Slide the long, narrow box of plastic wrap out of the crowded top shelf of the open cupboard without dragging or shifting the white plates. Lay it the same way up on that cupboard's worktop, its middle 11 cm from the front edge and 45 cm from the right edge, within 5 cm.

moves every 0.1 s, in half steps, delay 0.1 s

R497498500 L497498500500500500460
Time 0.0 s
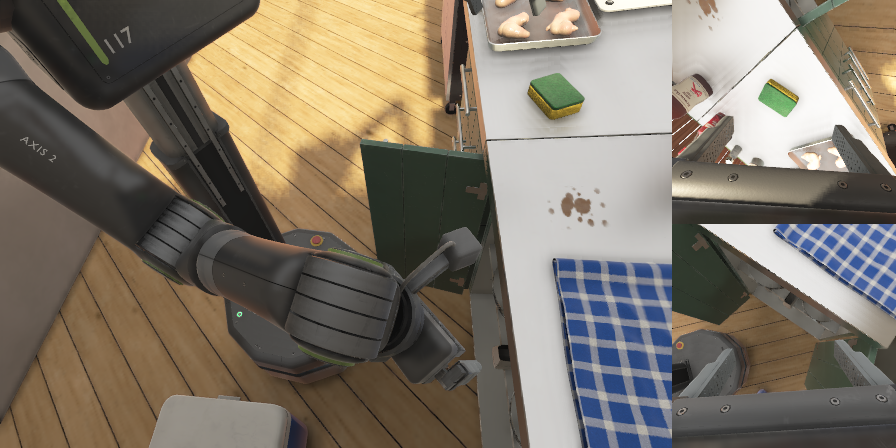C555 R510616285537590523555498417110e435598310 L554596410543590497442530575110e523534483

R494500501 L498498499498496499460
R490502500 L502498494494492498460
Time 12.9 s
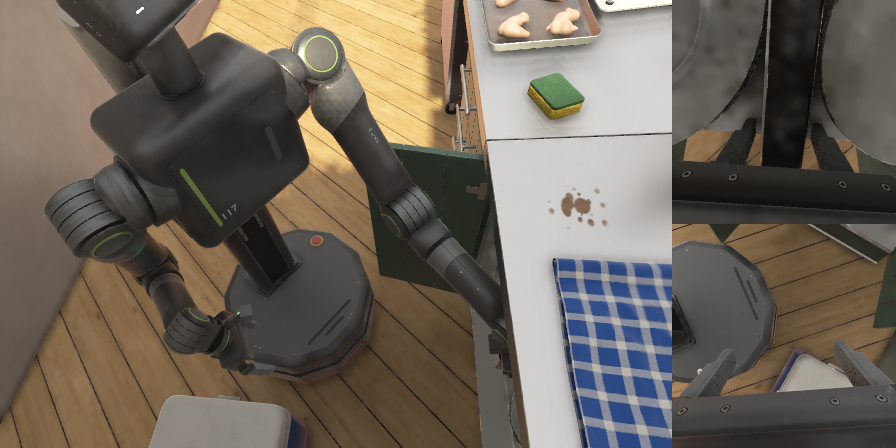C555 R422716311532594513548496412110e357689355 L561740307516599498490500400060e509670365

L499498502500500500460
L499498502500500500490
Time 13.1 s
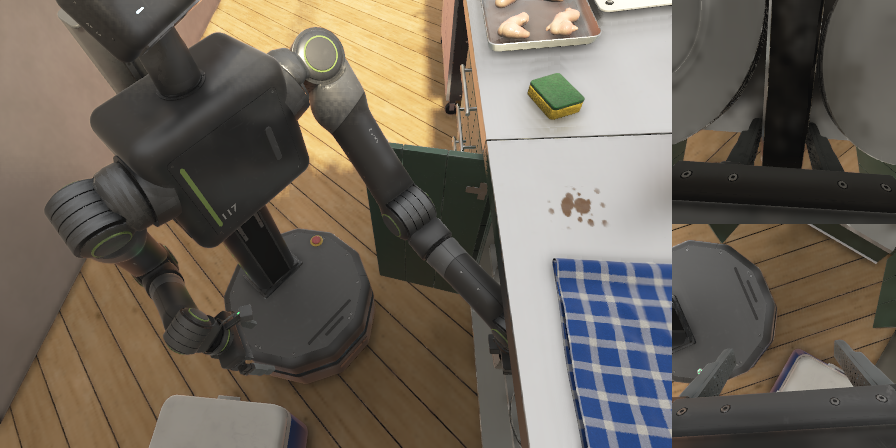C555 R422716311532594513548496412110e357689355 L560740307516599499490500400047e509670365

L500498500500500500490
L500500500500500500490
L500502497500502500500
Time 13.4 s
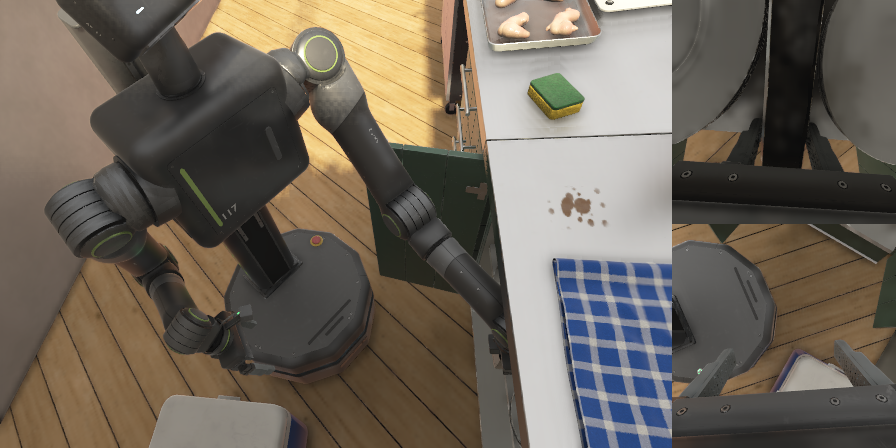C555 R422716311532594513548496412110e357689355 L560740307516599499490500400047e509670365

L498502499500504500500
L497502500
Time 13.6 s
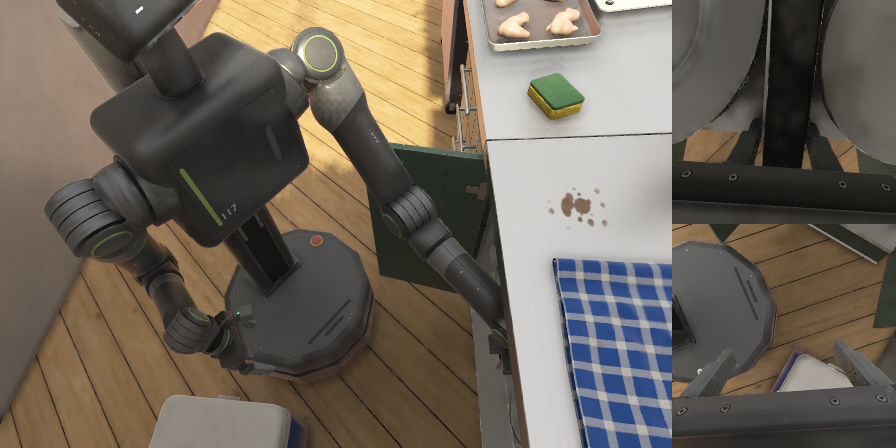C555 R422716312532594513548496412110e357689355 L561740307516599499490500400047e509670365

L493502502500506500500
L489502504500508500500
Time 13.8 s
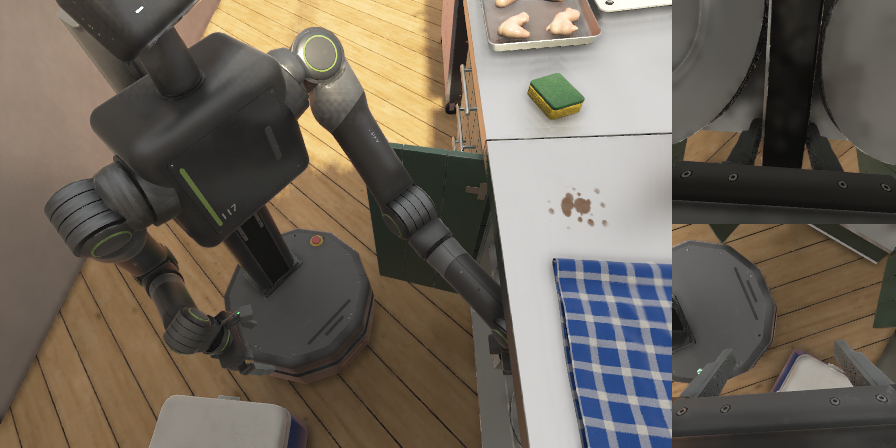C555 R422716311532594513548496412110e357689354 L561740307516599499490500401047e509670365

L484502505500508500500
L482502507500506500500
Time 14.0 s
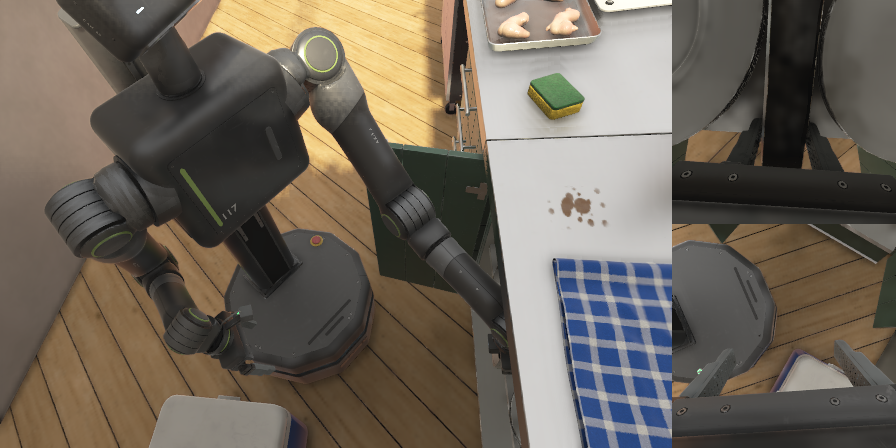C555 R422716311532594513548496412110e357689354 L560740307516599498488500401047e508671366

L489502504
hold
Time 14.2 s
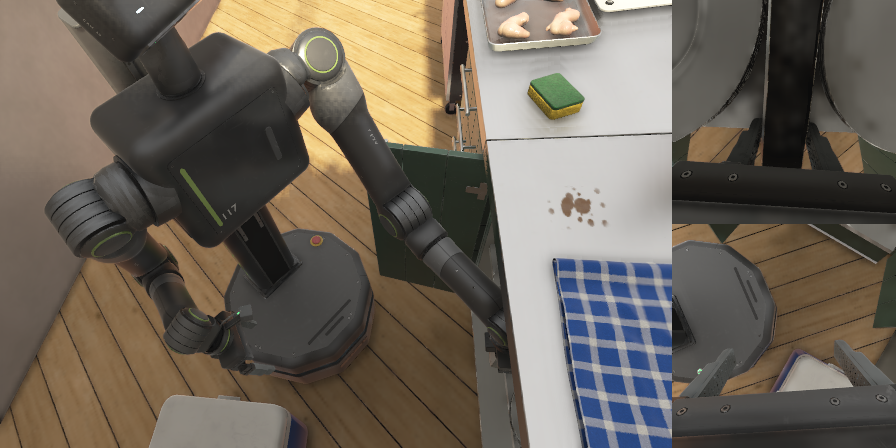C555 R422716311532594513548496412110e357689354 L558740308516599498486500401047e507673367

hold
L489502501500502500500
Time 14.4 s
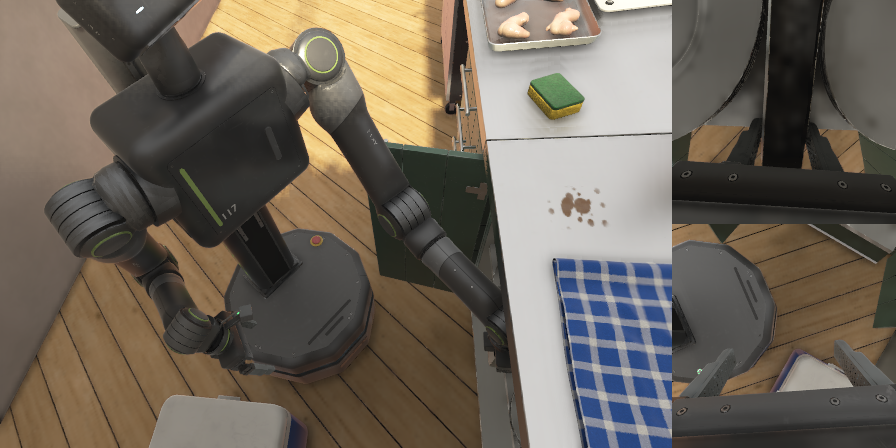C555 R422716311532594513548496412110e357689354 L558740308516599498486500401047e507673367

L480502503500504500500
L468502506
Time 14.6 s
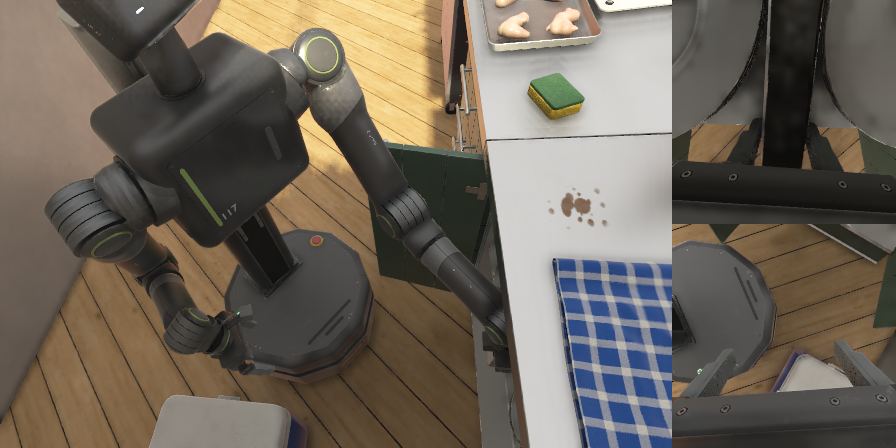C555 R422716311532594513548496412110e357689355 L557740308516599498485500401047e506673367

L458502508
L450500509500504500500
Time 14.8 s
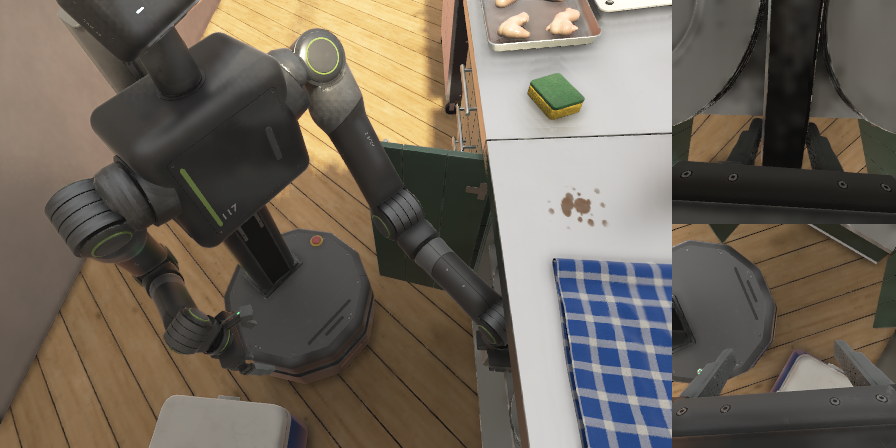C555 R422716311532594513548496412110e357689355 L553740309516599498485500401047e503676368

L444500510
L444500510
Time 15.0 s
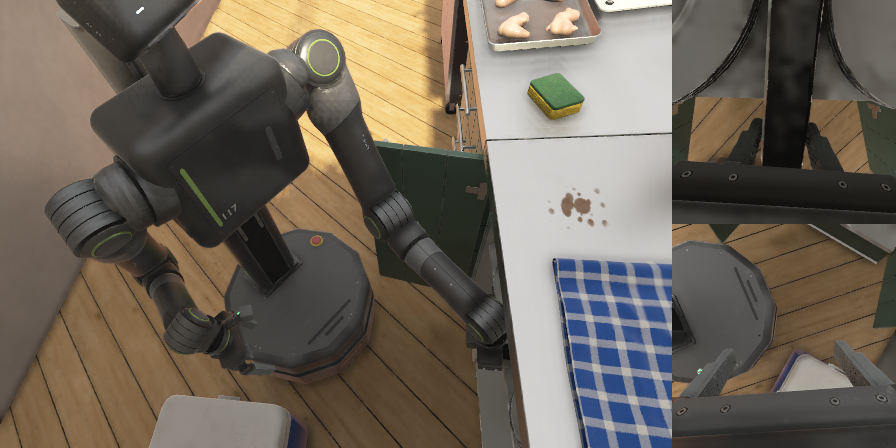C555 R422716311532594513548496412110e357689355 L548740310516599498484500401047e498679370

L447500510
L455500509
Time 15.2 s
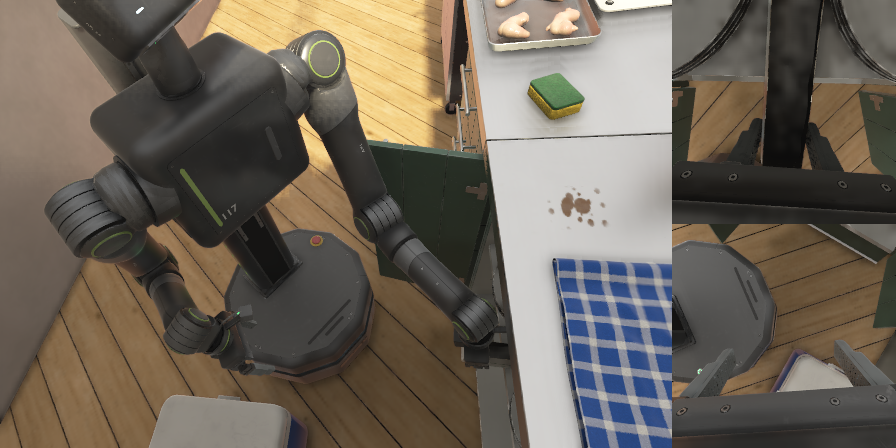C555 R422716311532594513548496412110e357689355 L542740311516599498484500401047e493682371

L465500506
L476498505
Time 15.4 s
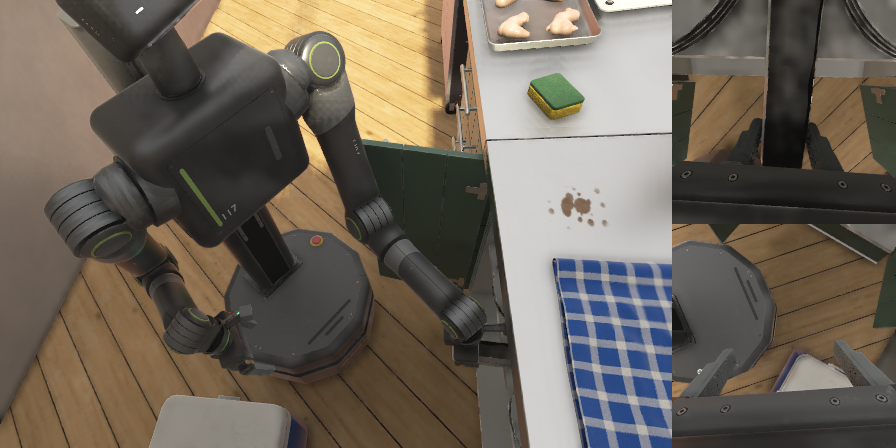C555 R422716311532594513548496412110e357689354 L538740312515599498483500401047e488684372

L485498503500500500513
L492498501
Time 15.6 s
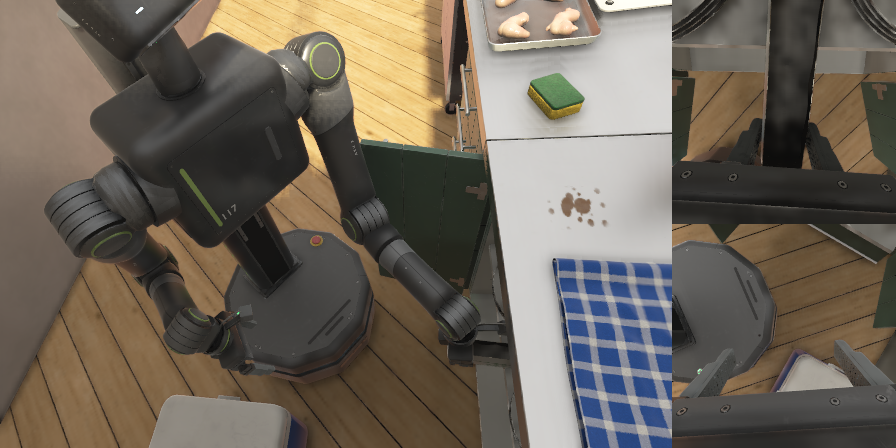C555 R422716311532594513548496412110e357689354 L535740312515599498483500401047e485685373

hold
hold
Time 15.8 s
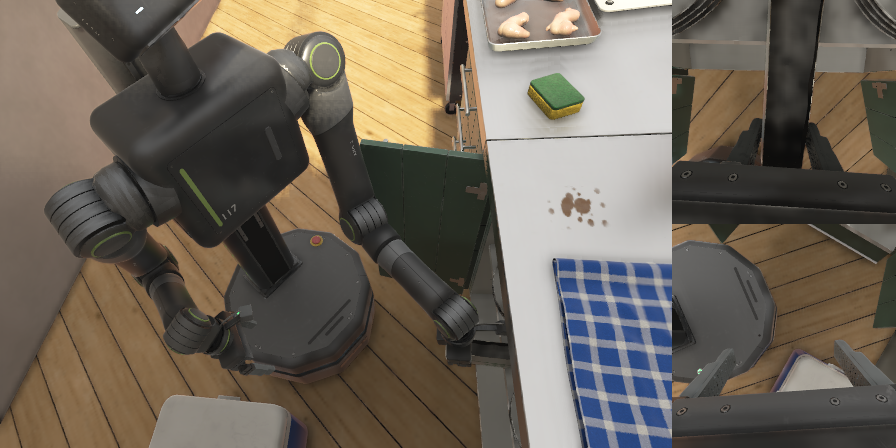C555 R422716311532594513548496412110e357689354 L535740312515599498484500401048e484685373

hold
hold
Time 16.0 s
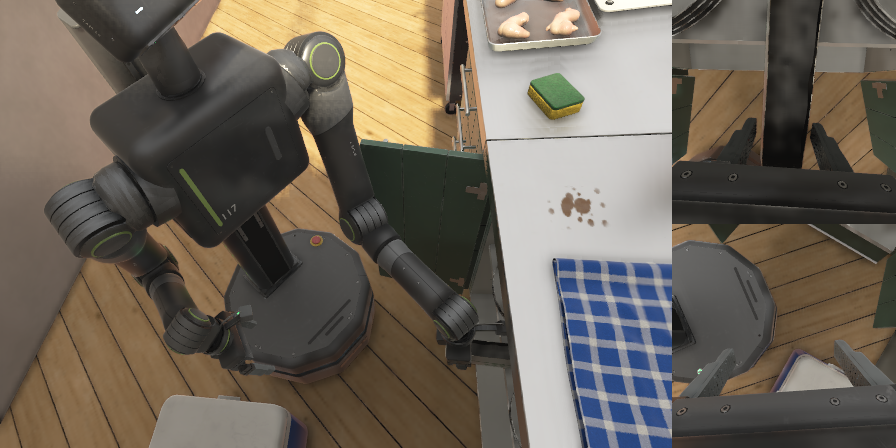C555 R422716311532594513548496412110e357689354 L535740312515599498483500401060e484685373

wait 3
L510498500
L522498497499500502500
L539498495500500503500
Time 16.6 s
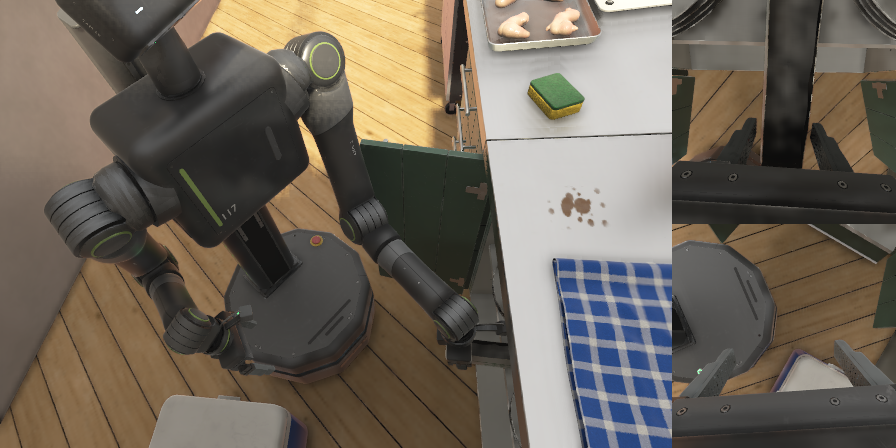C555 R422716311532594513548496412110e357689354 L536740312515599498483501401060e485685373

L552500492501500506500
L563498490501500506500
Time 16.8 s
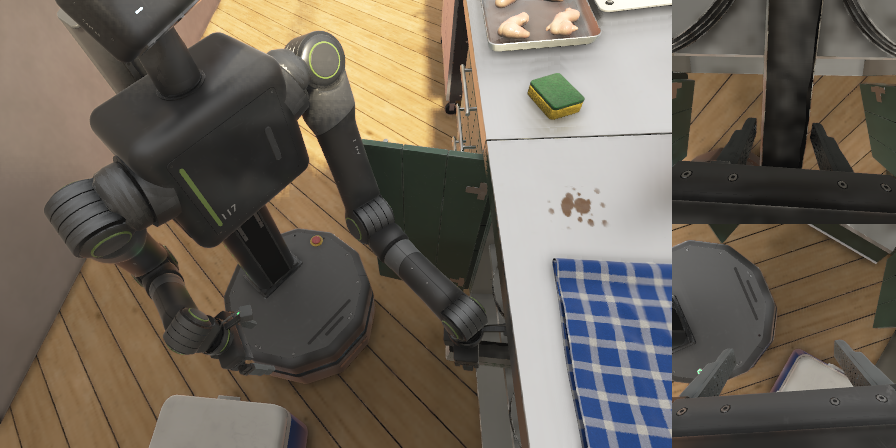C555 R422716311532594513548496412110e357689354 L540740311514599498483501401060e490683372

L565498492501500506500
L560498491499502504500
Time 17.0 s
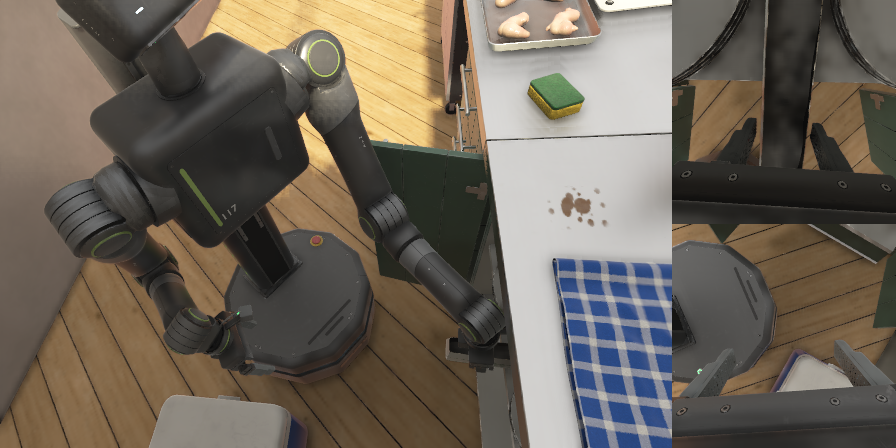C555 R422716311532594513548496412110e357689354 L547740310512599499483501401060e498679370

L553496493499502504500
L542496494499500504500
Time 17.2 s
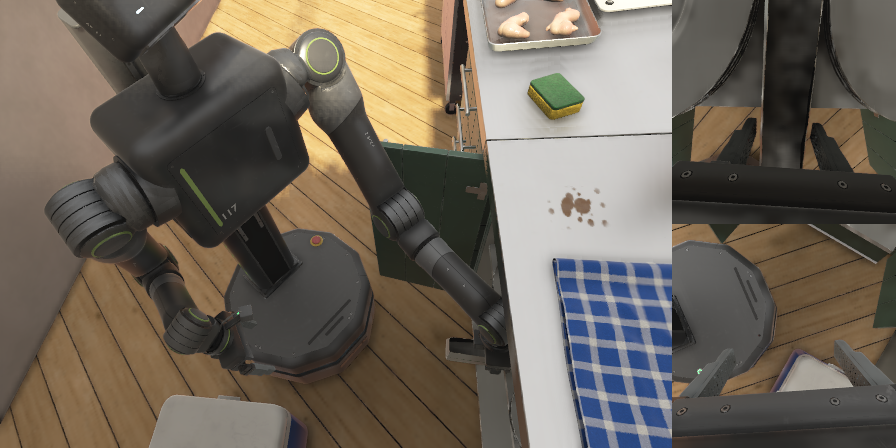C555 R422716311532594513548496412110e357689355 L553740309510599499483500401060e505674368

L532496494
L521498499500500503500
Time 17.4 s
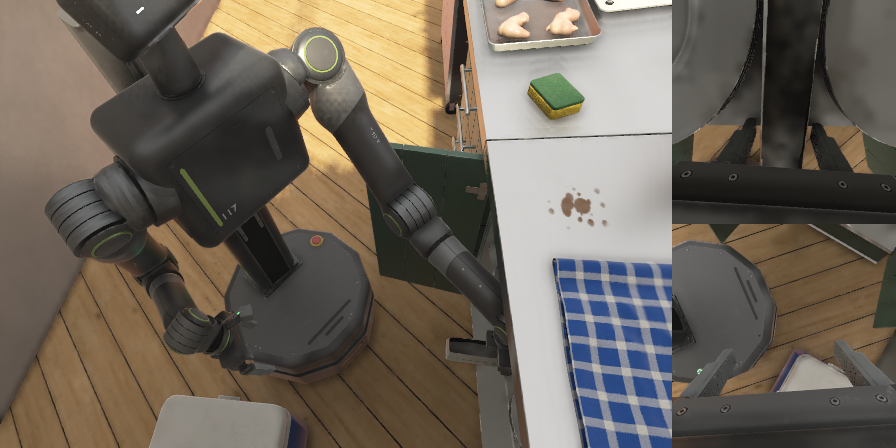C555 R422716311532594513548496412110e357689355 L559740308508600499483500401060e510669365

L513498500
hold
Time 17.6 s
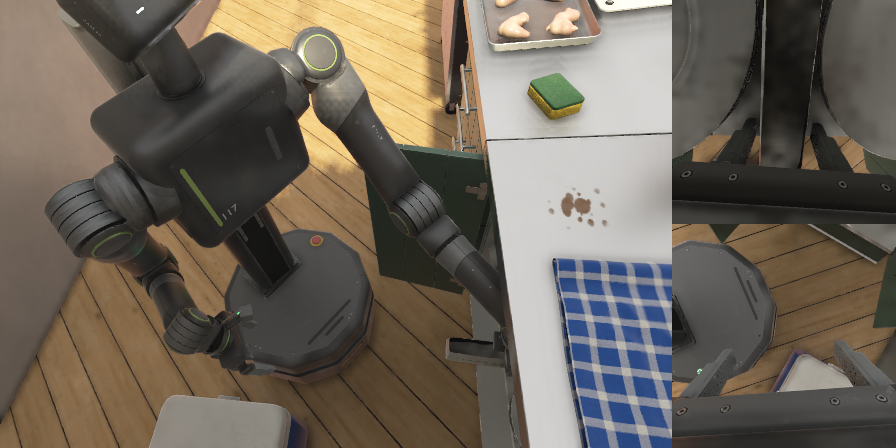C555 R422716311532594513548496412110e357689355 L561740307507600499483500401060e513666363

hold
L499496502500500500460
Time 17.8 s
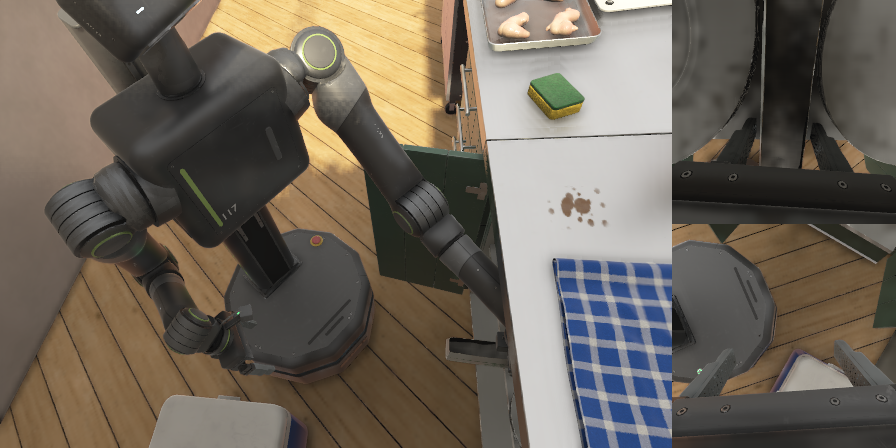C555 R422716311532594513548496412110e357689355 L562740307507600499483500401060e514664363

L499498502500500500460
L499498502500500500460
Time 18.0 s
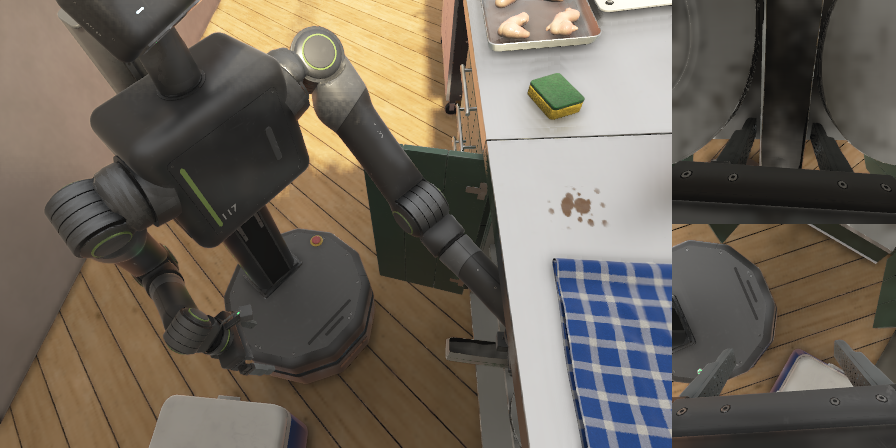C555 R422716311532594513548496412110e357689355 L562740307507600499483500401060e514664363

hold
L499496502498500499460
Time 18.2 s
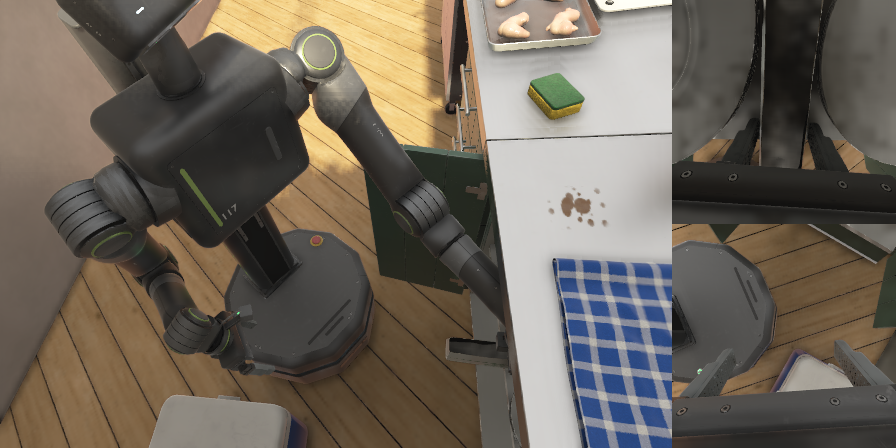C555 R422716311532594513548496412110e357689355 L562740307507600499483500401048e515664363

L499496502498500499490
L499496502500500500490
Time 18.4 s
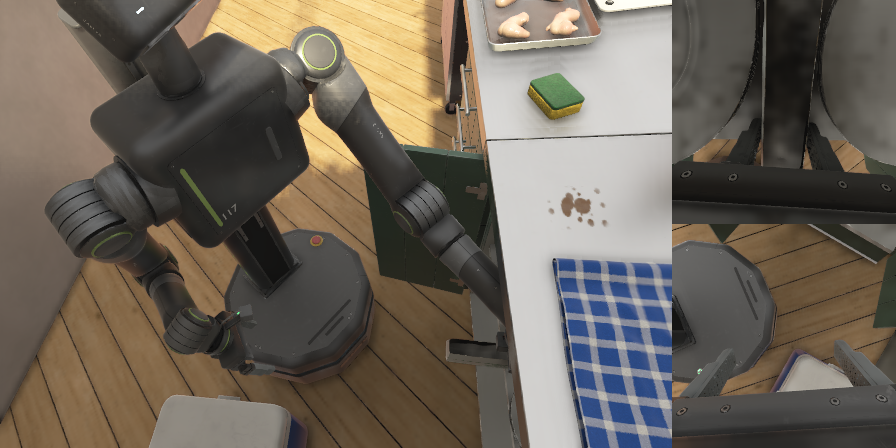C555 R422716311532594513548496412110e357689355 L562740307507600499483500401047e514665363

L499498502500500500490
hold
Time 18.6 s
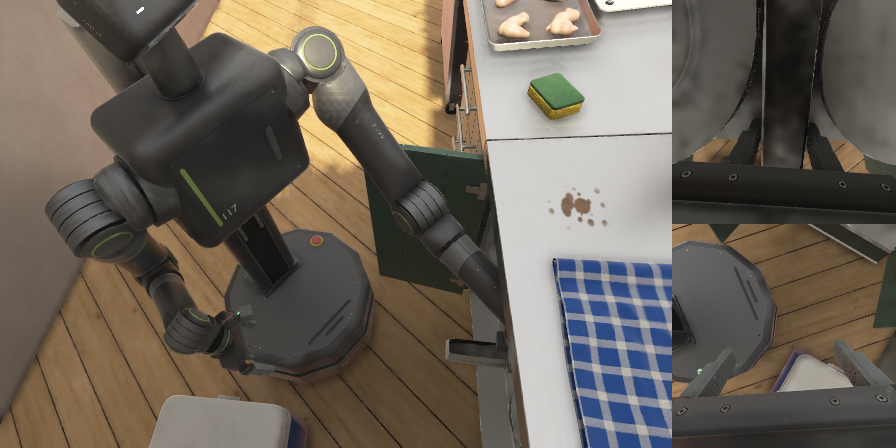C555 R422716311532594513548496412110e357689355 L562740307507600499483500401047e514665363

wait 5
L499496502
hold
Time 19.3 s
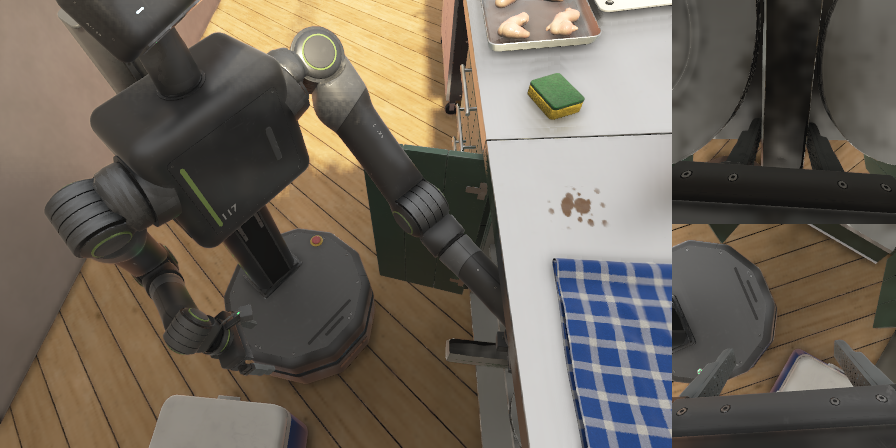C555 R422716311532594513548496412110e357689355 L562740307507600499483500401047e514665363

hold
L493496502
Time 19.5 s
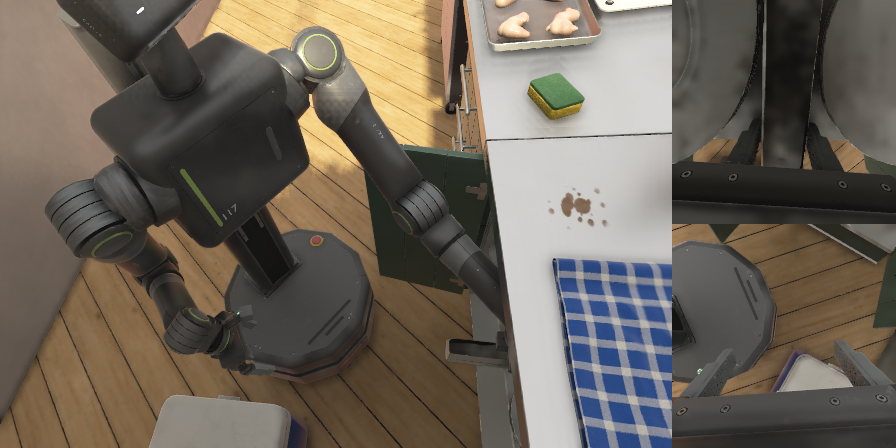C555 R422716311532594513548496412110e357689355 L562740307507600499483500401047e514665363

L485496503
L474496505
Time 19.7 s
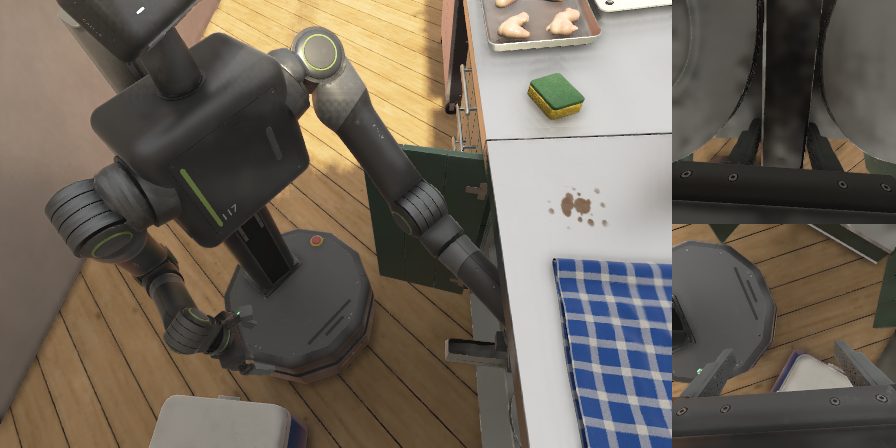C555 R422716311532594513548496412110e357689355 L561740308507600499483500401047e514665363

L464498508
L455498509
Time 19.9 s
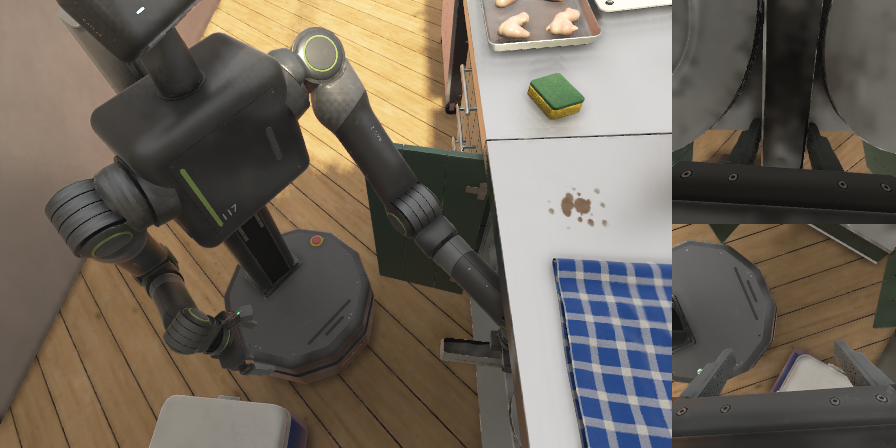C555 R422716311532594513548496412110e357689355 L558740308507600499483500401047e511668365

L450498509
L444498510
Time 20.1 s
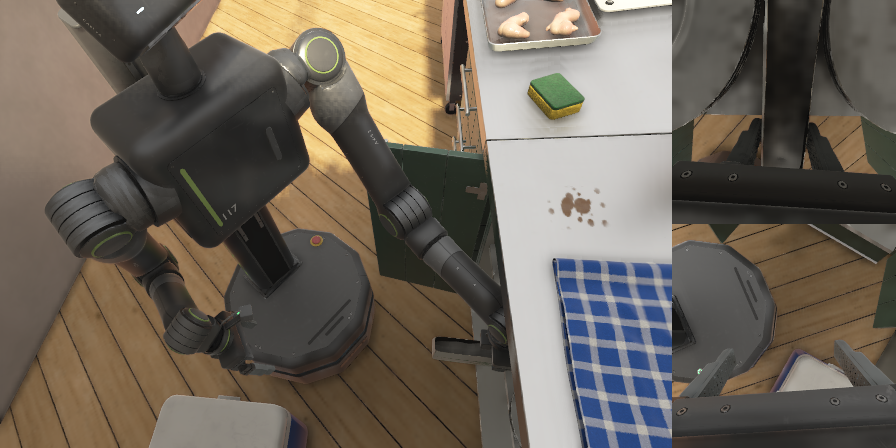C555 R422716311532594513548496412110e357689355 L553740309507600499483500401047e507673367

L439498511
L437498512
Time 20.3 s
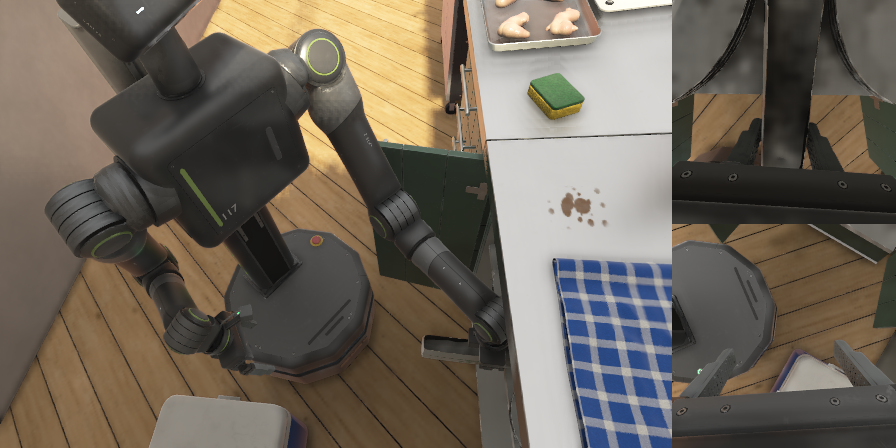C555 R422716311532594513548496412110e357689355 L547740310507600499483500401047e502677369

L436498511
L435498513
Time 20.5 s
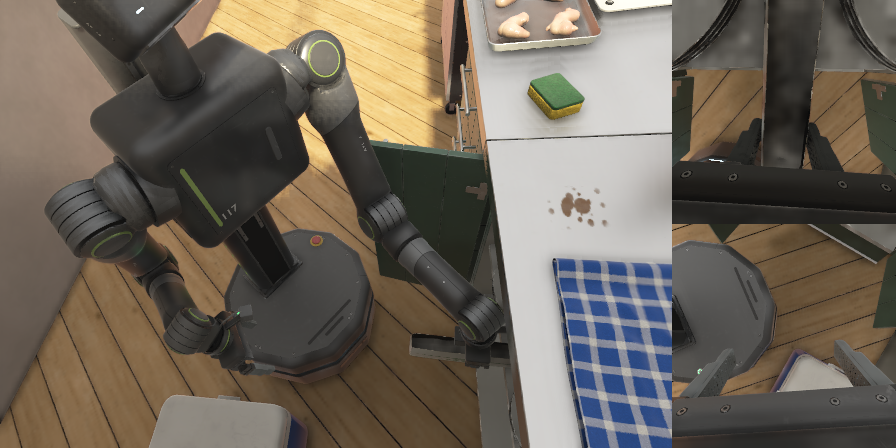C555 R422716311532594513548496412110e357689355 L540740311507600499483500401047e495681371

L439496514502502501500
L463486519506508505500
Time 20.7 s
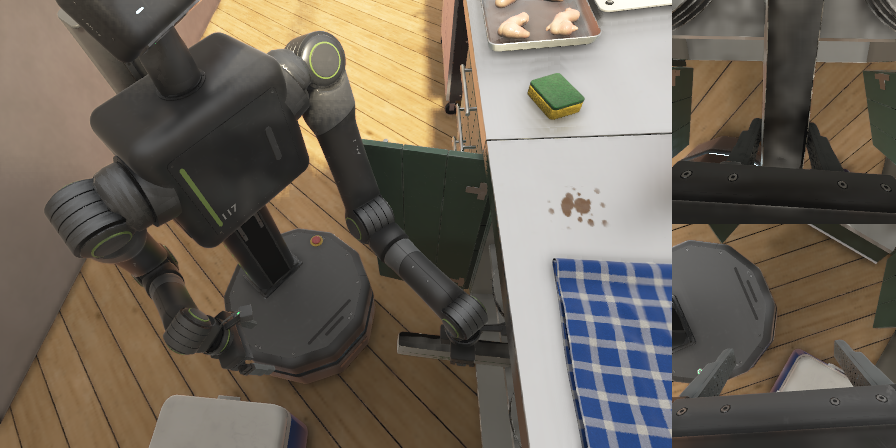C555 R422716311532594513548496412110e357689355 L533740313507600499483500401047e488684372

L488476526510516507500
L503474532508522506500
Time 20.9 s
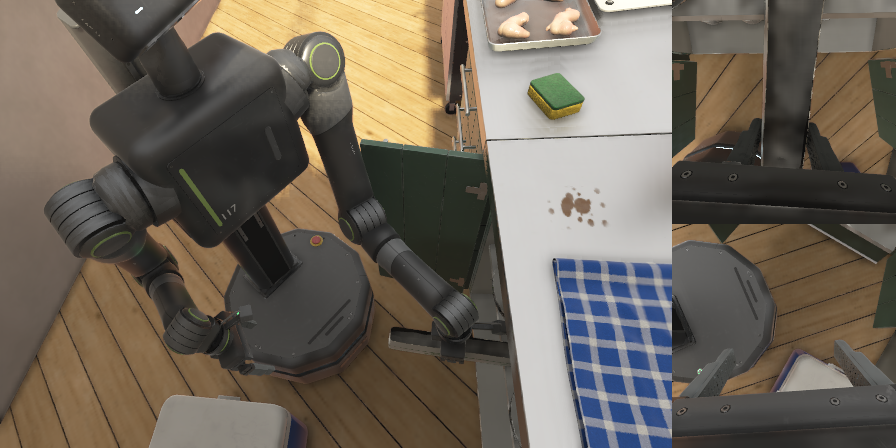C555 R422716311532594513548496412110e357689354 L529738315505600501479502402047e484685373

L505478536506526505500
L498484539502528501500
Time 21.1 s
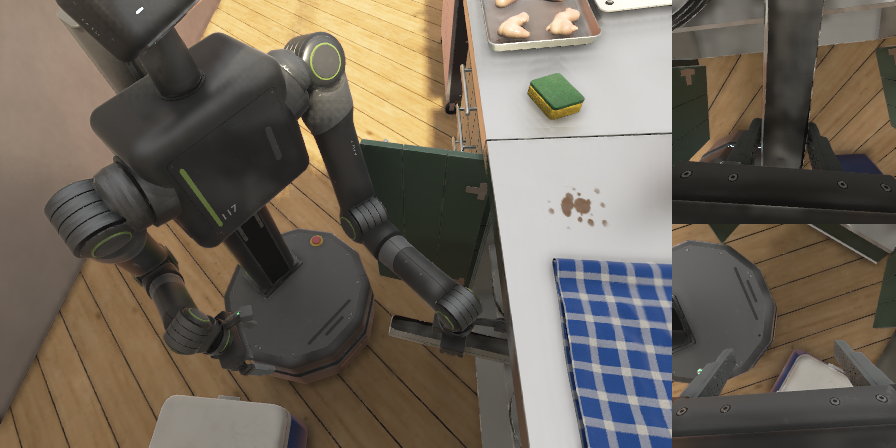C555 R422716311532594513548496412110e357689354 L530736318503600504470504405047e484686374

L491490541498528499500
L486494542497530498500
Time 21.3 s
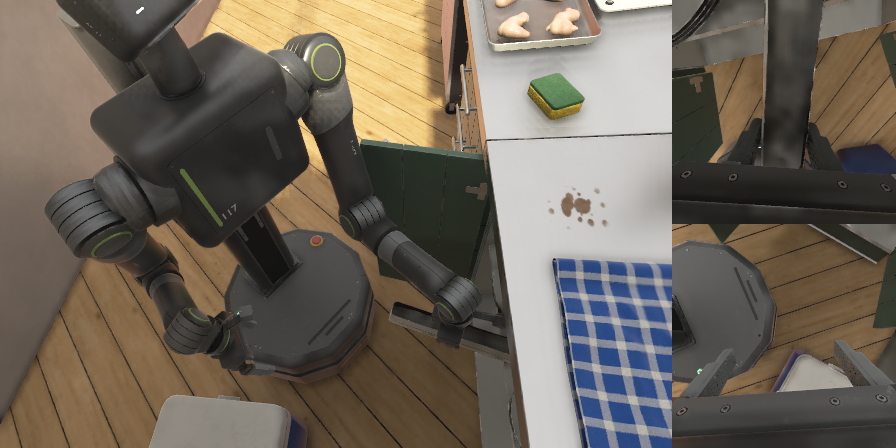C555 R422716311532594513548496412110e357689354 L529734323503600503459504409047e483687377

L484496541494532498500
L482496539494532498500
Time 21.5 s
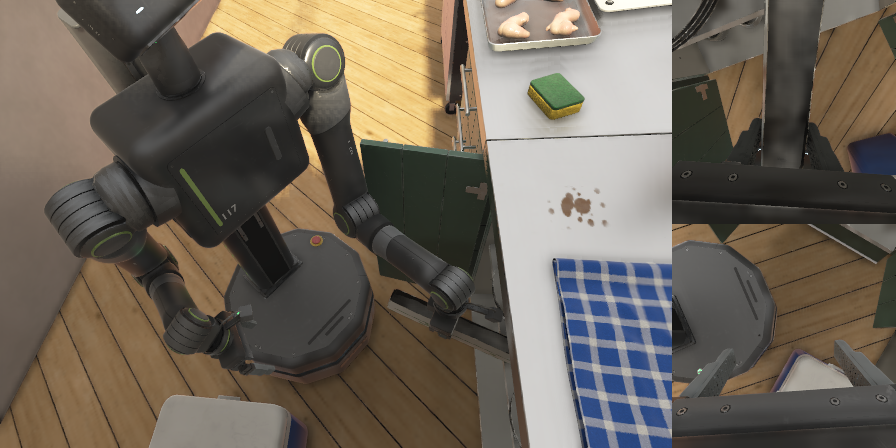C555 R422716311532594513548496412110e357689354 L528734327504600501449503414047e480689380

L482494539496532499500
L480490535496532499500
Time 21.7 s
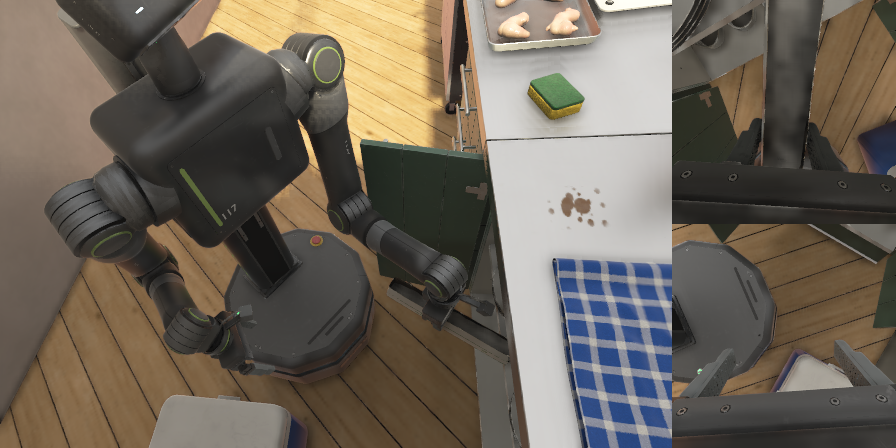C555 R422716311532594513548496412110e357689354 L526734331505600498438502421047e476692385

L480490535494532498500
L478488531494534498500
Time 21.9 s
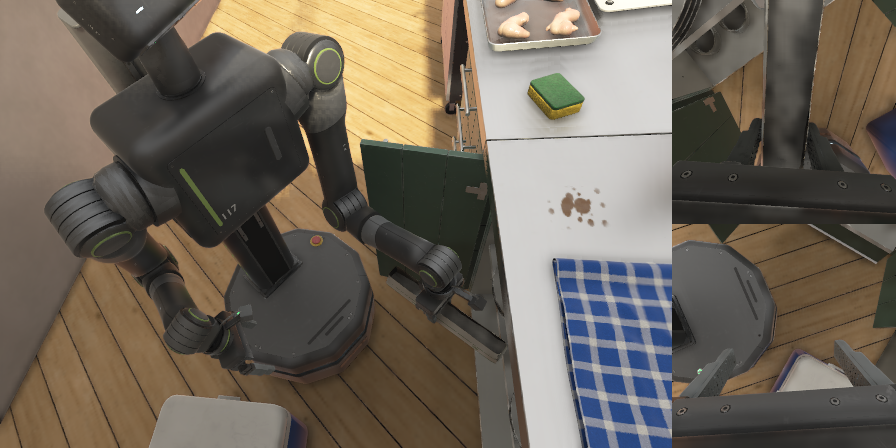C555 R422716311532594513548496412110e357689354 L524733335505600496429500430047e473693388

L478486529496534499500
L476484527494534501500
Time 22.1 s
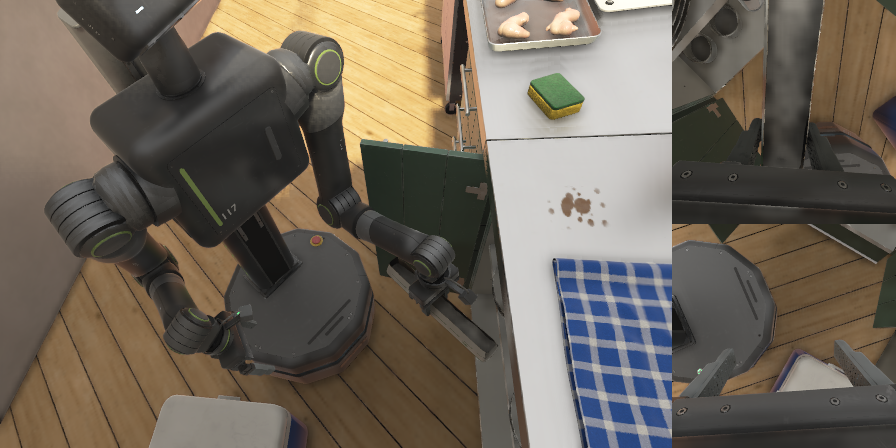C555 R422716311532594513548496412110e357689354 L521732339505600493420499440047e469694391

L478482526494532501500
L480482523496530499500
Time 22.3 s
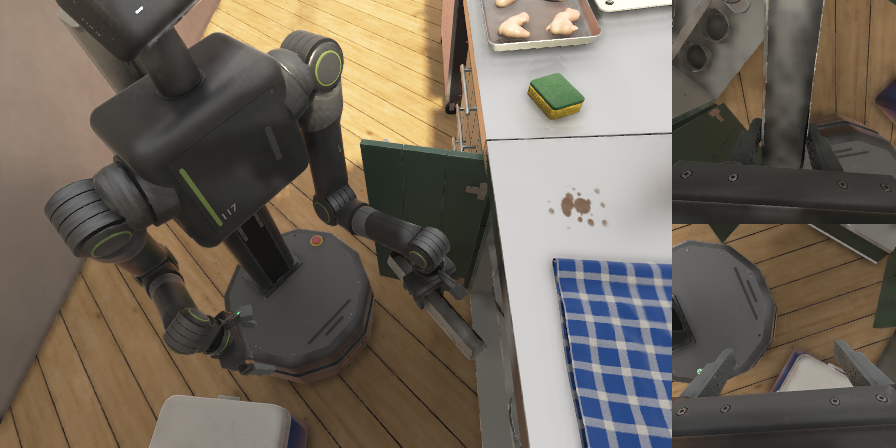C555 R422716311532594513548496412110e357689354 L519730342503599490413498451047e466695394

L482484517498526499500
L486488512498518499500
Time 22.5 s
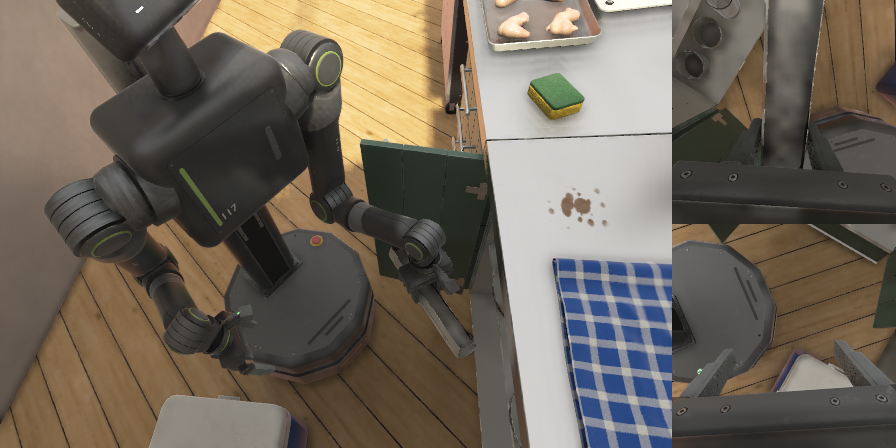C555 R422716311532594513548496412110e357689354 L517728344503599488408498461047e464695396

L492492507497510500500
L496496505
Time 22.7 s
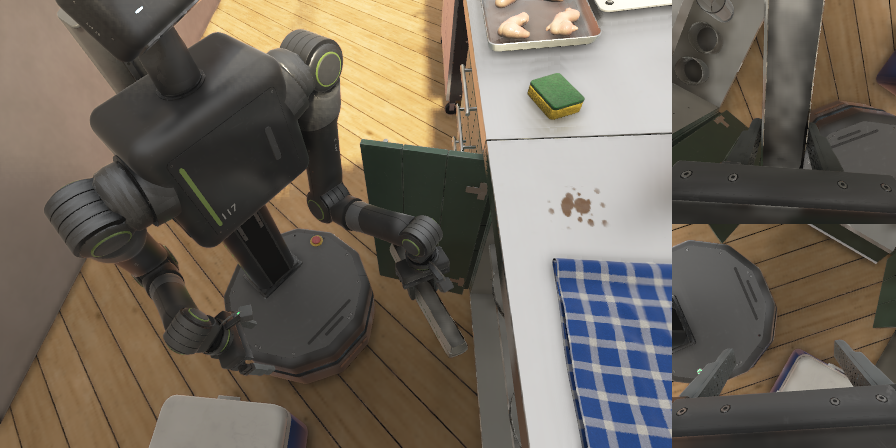C555 R422716311532594513548496412110e357689354 L515727345502599488406498467047e462695397

L499496504500502500500
hold
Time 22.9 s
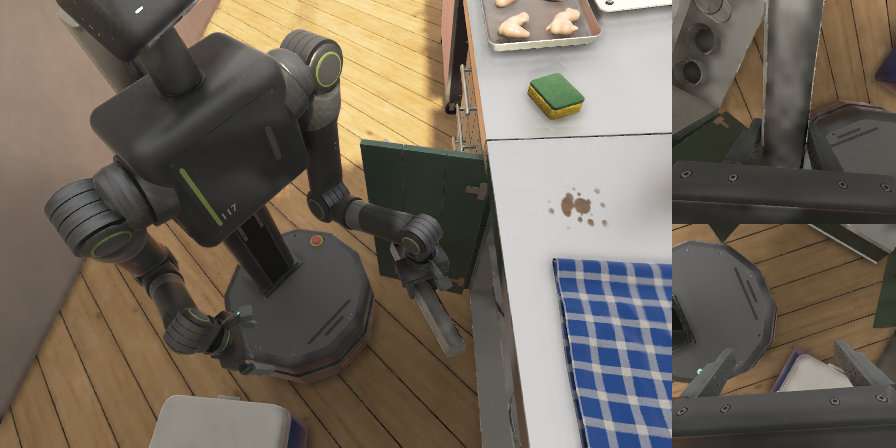C555 R422716311532594513548496412110e357689354 L515727345502599487405497468047e462695397

L500498500
hold
R499496502 L500494500
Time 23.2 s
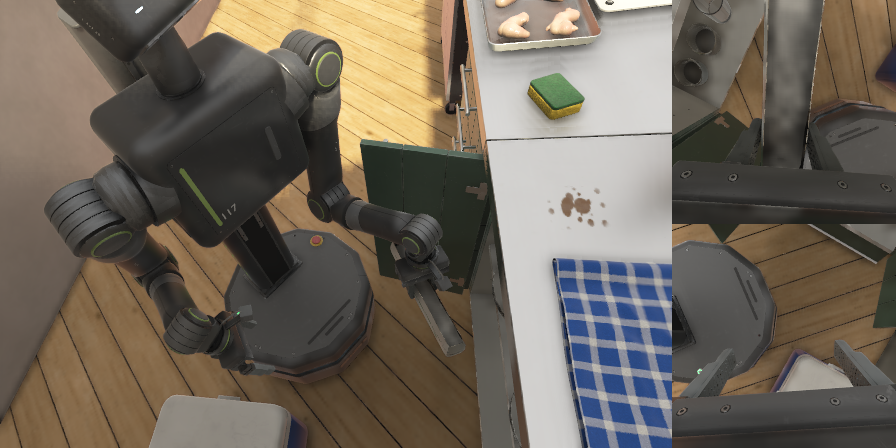C555 R422716311532594513548496412110e357689354 L515727345502599488405498468047e462695397

R499488502e504492501 L499486502e501490498
R500480500e506482502 L499478502e500480500
